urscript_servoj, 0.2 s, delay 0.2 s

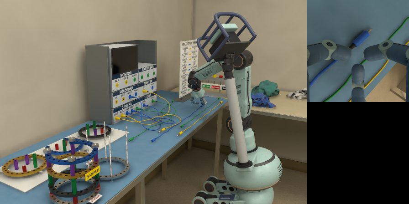R joints 13 -18 126 -39 57 158, 302 -206 37, -1 -59 -81, -86 -41 30, 19, tips 0 -18 133, 15 9 132, -15 9 132. Torso joints 34. Base. Camera -363 1648 606, 47 -84 -28, -87 -49 0
servoj([0.2261, -0.3121, 2.1942, -0.6790, 0.9979, 2.7615])
rq_move(220)
set_thumb([0.000, -0.018, 0.133])
set_index([0.015, 0.009, 0.132])
set_middle([-0.015, 0.009, 0.132])
set_torso([0.034])
set_base([0.000, 0.000, 0.0000])

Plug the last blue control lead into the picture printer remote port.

servoj([0.2746, -0.2776, 2.2040, -0.6895, 0.9394, 2.7590])
set_middle([-0.016, 0.009, 0.132])
set_base([0.000, 0.000, -0.0001])
